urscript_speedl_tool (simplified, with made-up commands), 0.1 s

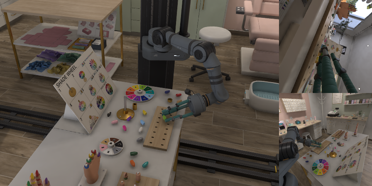R 141 934 1161, -94 24 -25, 11 -49 -87, 39. Base. Camera 985, 1 57 82, 100 -1 0

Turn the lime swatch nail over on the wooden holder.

speedl(in_tool([0.000, 0.000, 0.000, 0.00, 0.00, 0.00]), a=5)
rq_move(195)
set_base([0.000, 0.000, 0.00])
